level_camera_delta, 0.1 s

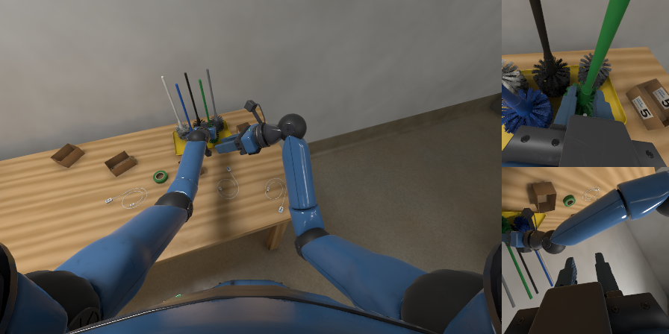R -87 480 419, -87 47 15, -32 -30 -90, 32. L -201 704 723, 3 55 84, 100 0 -3, 29. Base. Head 0 55. Camera 1641, 0 82 57, 100 0 0

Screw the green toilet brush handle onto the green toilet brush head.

R500500500500500500500 L500499501500500500513 B500500500 E499500
